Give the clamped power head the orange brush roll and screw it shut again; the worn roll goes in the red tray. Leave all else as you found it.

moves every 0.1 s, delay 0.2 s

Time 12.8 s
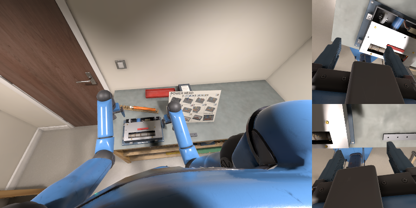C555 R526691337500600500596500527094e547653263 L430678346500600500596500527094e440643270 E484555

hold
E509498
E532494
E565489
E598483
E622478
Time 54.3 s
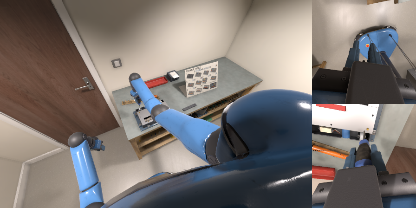C552 R465678397500600500428500430030e506619328 L409693302506599508598493516022e441654228 E473552

L492499470493479504500
L496500486497491502500
hold
hold
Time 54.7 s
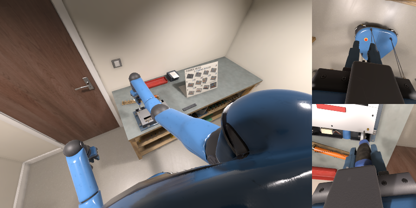C552 R465678397500600500428500430030e506619329 L405692290500600501589500545022e444654222 E473552

L500499501499500500500
L501499500
R497501497
R491505492
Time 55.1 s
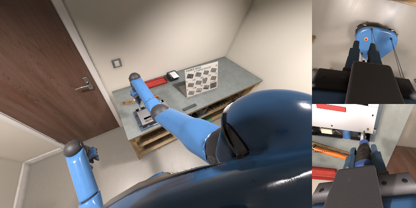C552 R465678397500600500428500430030e506619328 L406692289500600500589500546022e444654222 E473552

R490508491
R495509496
R498507499
R499506500500500500500 L500500500
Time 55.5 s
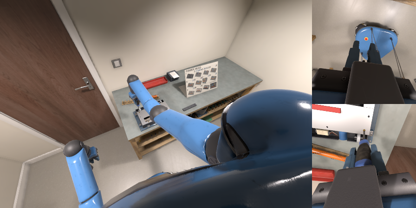C552 R462681395500600500428500430030e505620327 L406692290500600500589500545022e444654222 E473552

R500507500500488500500
R501507500500468501500
R501507501500454500500
R500507501500450500500
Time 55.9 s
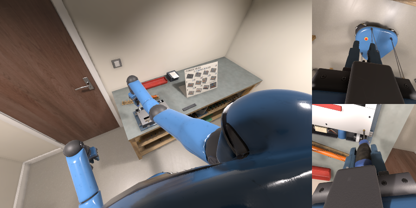C552 R462681395500600501446501416030e504619328 L405692290500600500589500545022e444654223 E473552

R500507501500449500500
R500507501500448500500
R500507501500448500500
R500506501500449500500
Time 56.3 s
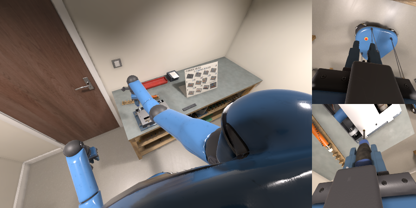C552 R462681395501600500519500402030e504619328 L406692290500600500589500545022e444654223 E473552

R500506501500449500500
R500506501500449500500
R500506501500449501500
R500506501500449501500
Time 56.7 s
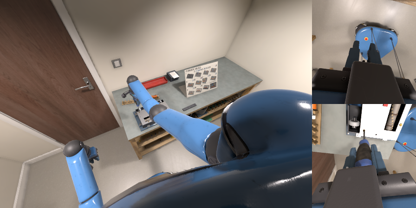C552 R461682395500600500582500443030e504619328 L406692290500600500589500545022e444654223 E473552

R500506500501449500500
R500506500501449500500
R500506501500460500500
R500506501500481500500
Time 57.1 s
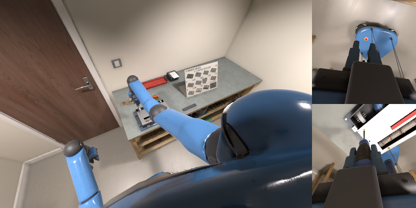C552 R461681395500600500599500517030e504619328 L406692290500600500589500545022e444654223 E473552

hold
hold
R500506501500478501500
R500506500500456501500
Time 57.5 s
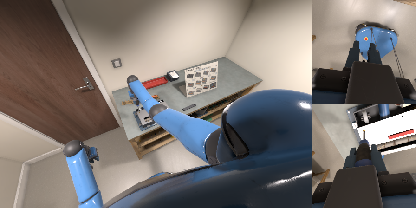C552 R461681395500600500594500533030e504619328 L406692290500600500589500545022e444654223 E473552

R500506500501449500500
R500506500501448500500
R500506500500448500500
R500506500500448500500
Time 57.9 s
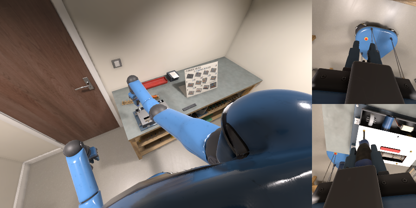C552 R461681395500600500550500587030e504619328 L406692290500600500589500545022e444654223 E473552

R500506500500448500500
R501506500500448500500
R501506500500448500500
R501506500500448500500
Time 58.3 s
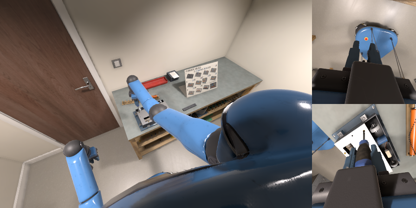C552 R461681395500600499474501596030e504618329 L406692290500600500589500545022e444654223 E473552

R501506500500448500500
R501506500501449500500
R501506500501448500500
R501506501501448500500
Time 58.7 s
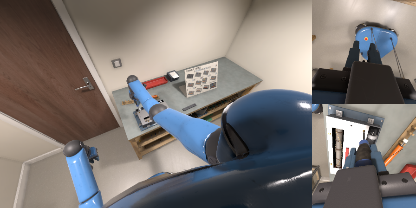C552 R461681395501600499414501550030e504619328 L406692290500600500589500545022e444654223 E473552

R501506501500448500500
R501506501500452500500
R501506501501470500500
R500506501501489501500
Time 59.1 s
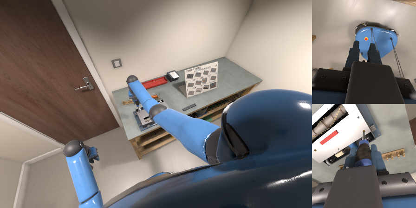C552 R462681395501600499403501476030e504619328 L406692290500600500589500545022e444654223 E473552

hold
hold
R500500501
R500495501500504500500
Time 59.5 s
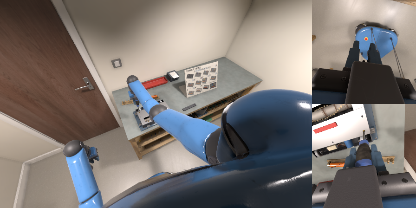C552 R462681395501600500406501467030e504619328 L405692290500600500589500545022e444654223 E473552

R499493501500524500500
R499495500500545500500
R500498499500555500500
R500499499500557500500
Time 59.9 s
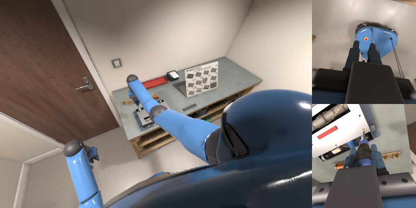C552 R462680394501600499400501502030e504619327 L406692289500600500589500545022e444654222 E473552

R500499500500557501500
R500500501500557501500
R500500501500556500500
R499500500499557500500
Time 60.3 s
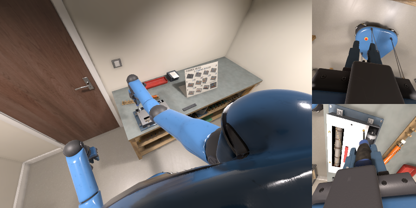C552 R461680395499600500437500578030e504620327 L406692289500600500589500545022e444654222 E473552

R499499500500557500500
R500499500500557500500
R501499500500557500500
R501499500500557500500
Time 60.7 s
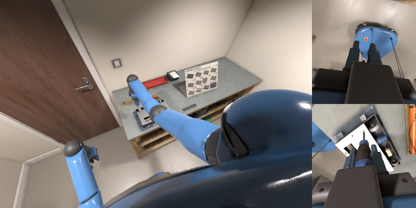C552 R461680395499600500518500598030e504619327 L406692289500600500589500545022e444654222 E473552

R501500500500557500500
R500500500500557501500
R500499500500557501500
R501499500500557501500
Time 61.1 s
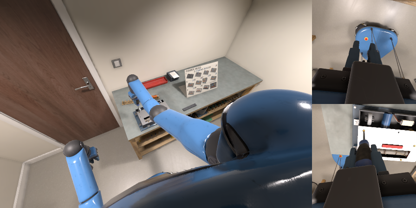C552 R461680395499600501587500549030e504620327 L406692289500600500589500545022e444654222 E473552

R501499500500557500500
R501500499499557500500
R500499499500556500500
R500499500500556500500
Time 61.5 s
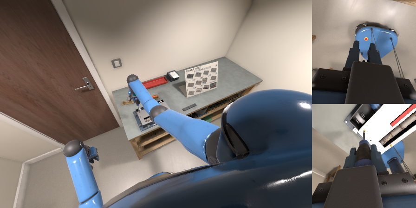C552 R462680395500600500594500465030e504620327 L406692289500600500589500545022e444654222 E473552

R500500500500557501500
R501500500500554501500
R501504499500533500500
R500506499500507500500
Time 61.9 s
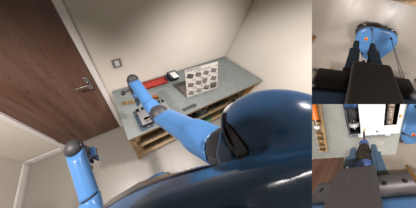C552 R462680395500600500536500407030e505620327 L406692289500600500589500545022e444654222 E473552

R500504500500478500500
R499503501501455500500
R499502501501444500500
R499501501500442500500
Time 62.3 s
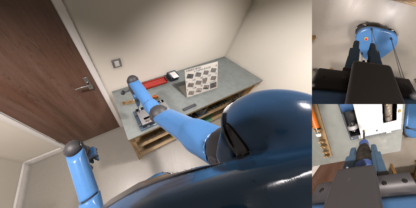C552 R462681395501600500558500419030e504619328 L406692290500600500589500545022e444654223 E473552

R499501501500443501500
R499501501500443501500
R499501500501443501500
R499501500501443501500
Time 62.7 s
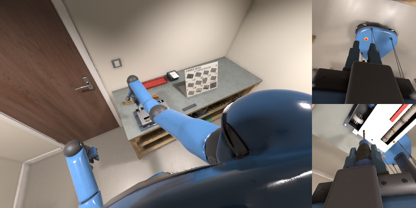C552 R462681395500600500600500492030e504619328 L406692289500600500589500545022e444654222 E473552

R499501500501443500500
R499502500500443500500
R499502500500443500500
R499502500500443500500
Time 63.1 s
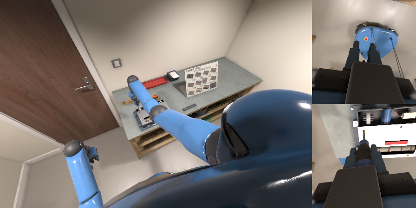C552 R461681395500600500570500571030e504619328 L406692290500600500589500545022e444654223 E473552

R499502499500443500500
R500502499500443501500
R500502499500443501500
R500502500500443500500
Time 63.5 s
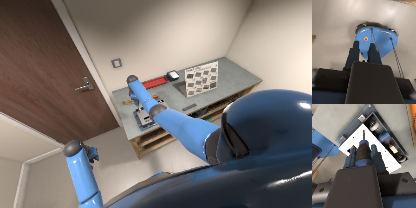C552 R461681395500600499490501600030e504619328 L406692290500600500589500545022e444654222 E473552

R500502500500443500500
R500502500500443500500
R500502500501443500500
R501502500501443501500
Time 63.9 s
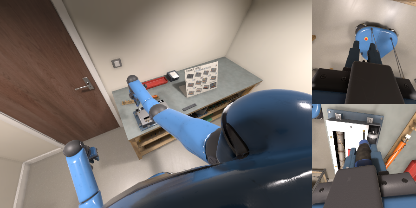C552 R461681395501600499418501557030e504618328 L406692290500600500589500545022e444654223 E473552

R501502500500443501500
R500502500500448500500
R500502500501467500500
hold
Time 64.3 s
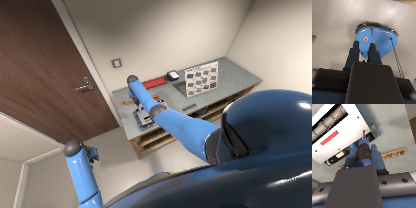C552 R462681395501600499403501476030e504619328 L406692290500600500589500545022e444654223 E473552

hold
hold
R500498501
R500494501500504500500
R499494501500524500500
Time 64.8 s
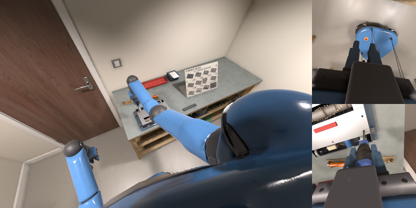C552 R462681395501600500406501467030e504620327 L406692290500600500589500545022e444654223 E473552

R499497500500546501500
R500498499500555501500
R500499499500557500500
R500499500500557500500
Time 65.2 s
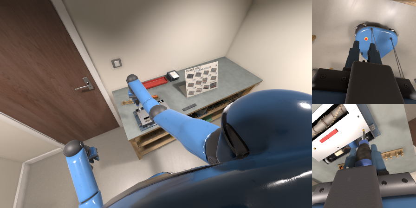C552 R462680394500600500401500513030e504620327 L406692289500600500589500545022e444654222 E473552

R499499500500557500500
R500500500500557500500
R500500500500557500500
R500499500499556500500
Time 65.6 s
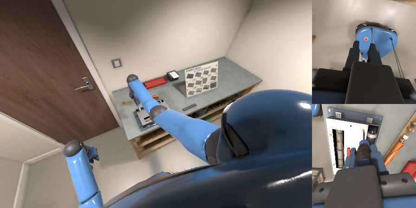C552 R461680395500600500446500584030e504620327 L406692289500600500589500545022e444654222 E473552

R500499500499556501500
R500499501500557500500
R501500500500557500500
R500499500500557500500
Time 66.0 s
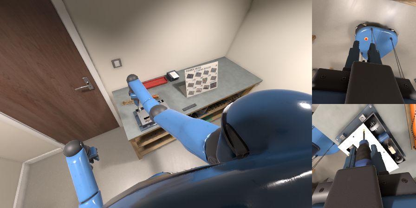C552 R461680395499600500529501596030e504619327 L406692289500600500589500545022e444654222 E473552

R501500500500557500500
R500499500500557500500
R500499500500557501500
R501499500500557501500
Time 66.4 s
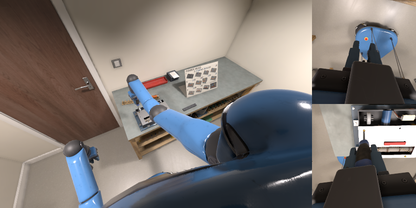C552 R462680395500600500592500540030e504619327 L406692289500600500589500545022e444654222 E473552

R501500499500557500500
R501500499500557500500
R500499500500557500500
R501499500500556500500
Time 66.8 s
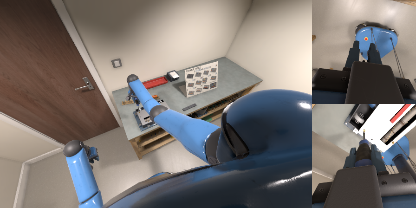C552 R462680395500600501589500455030e504620327 L406692289500600500589500545022e444654222 E473552

R500500499500553500500
R500504499500533500500
R500506500500507500500
R500504500500478500500
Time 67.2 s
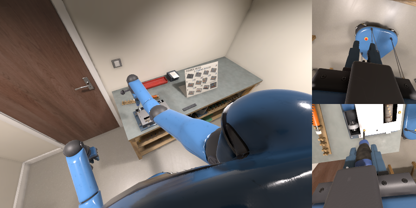C552 R462680395501600500530500405030e504620327 L406692289500600500589500545022e444654222 E473552

R500502500501455501500
R500501501501445501500
R499501501500443500500
R499501501500442500500
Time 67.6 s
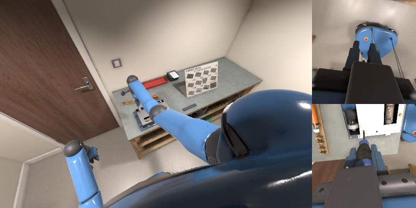C552 R462681395500600501567500425030e504620327 L406692290500600500589500545022e444654222 E473552

R499501501500443500500
R499501500500443501500
R499501500501443501500
R499501500501443501500
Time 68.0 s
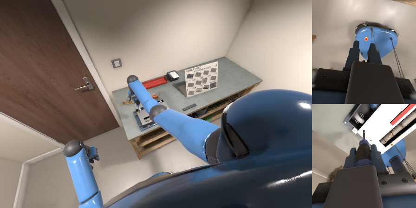C552 R462681395500600500600500503030e504619328 L406692289500600500589500545022e444654222 E473552

R499502500501443500500
R499502500500443500500
R499502500500443500500
R500502500500443500500
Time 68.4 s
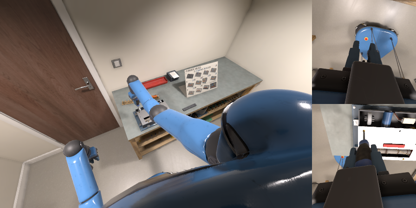C552 R461681395500600500562500579030e504619328 L406692290500600500589500545022e444654223 E473552

R500502500500443501500
R500502499500443501500
R500502499501443500500
R500502499501443500500
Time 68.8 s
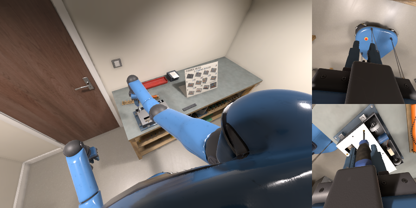C552 R461681395500600499480501598030e504619328 L406692290500600500589500545022e444654222 E473552

R500502500500443500500
R500502500500443500500
R501502500500443500500
R501502500500443501500
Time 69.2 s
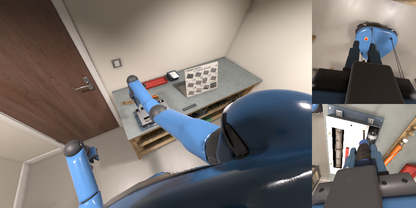C552 R461681395501600499412501548030e504619328 L406692290500600500589500545022e444654223 E473552

R501502500500447501500
R500502500501467500500
hold
hold
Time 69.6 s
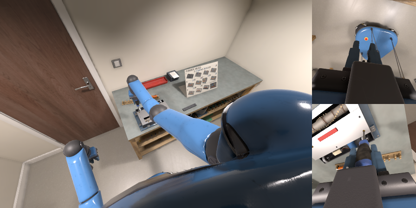C552 R462681395501600499404500470030e504619327 L406692290500600500589500545022e444654222 E473552

hold
R500498501500500501500
R500494501500504501500
R500494501500525501500
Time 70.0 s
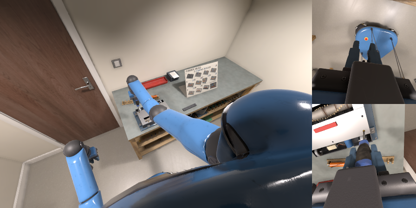C552 R462681395501600500406501466030e504619327 L406692290500600500589500545022e444654223 E473552

R500497499500546500500
R500498499500555500500
R499499499500557500500
R499500500500557500500
